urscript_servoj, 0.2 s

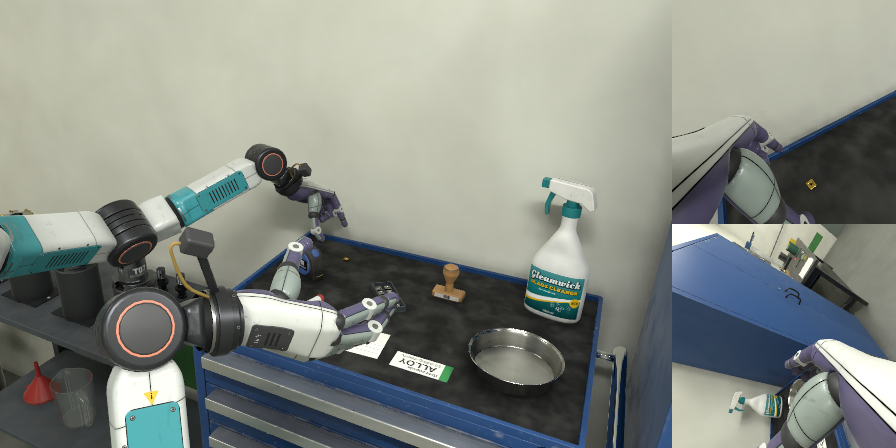R joints 46 23 -22 140 9 -93 142, 524 -99 1262, 74 67 9, 64 -67 -38, 93, tips 15 -10 122, 21 103 119, 4 105 123, -13 105 119, -28 101 98. L joints 63 43 -18 52 46 -65 31, 711 501 1033, 28 -37 -89, -80 -60 0, 50, tips 15 0 122, 15 -94 121, 6 -37 87, -9 -32 78, -18 -32 70. Torso joints 421. Camera 337 -606 1560, 30 87 -40, 95 -32 2
servoj([0.7974, 0.3941, -0.3899, 2.4461, 0.1560, -1.6164, 2.4778]) # right
rq_move(0) # right
set_thumb([0.015, -0.010, 0.122]) # right
set_index([0.021, 0.103, 0.119]) # right
set_middle([0.004, 0.105, 0.123]) # right
set_ring([-0.013, 0.105, 0.119]) # right
set_little([-0.028, 0.101, 0.098]) # right
servoj([1.1001, 0.7468, -0.3210, 0.9024, 0.8045, -1.1395, 0.5475]) # left
rq_move(118) # left
set_thumb([0.015, 0.000, 0.122]) # left
set_index([0.015, -0.094, 0.121]) # left
set_middle([0.006, -0.037, 0.087]) # left
set_ring([-0.009, -0.032, 0.078]) # left
set_little([-0.018, -0.032, 0.070]) # left
set_torso([0.421])

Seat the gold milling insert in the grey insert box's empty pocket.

servoj([0.7978, 0.3927, -0.3911, 2.4431, 0.1556, -1.6143, 2.4772]) # right
servoj([1.0967, 0.7336, -0.3340, 0.8942, 0.7652, -1.1288, 0.5929]) # left
rq_move(154) # left
set_thumb([0.015, -0.011, 0.111]) # left
set_index([0.015, -0.085, 0.113]) # left
set_middle([0.006, -0.036, 0.087]) # left
set_ring([-0.009, -0.031, 0.077]) # left
set_little([-0.018, -0.033, 0.071]) # left
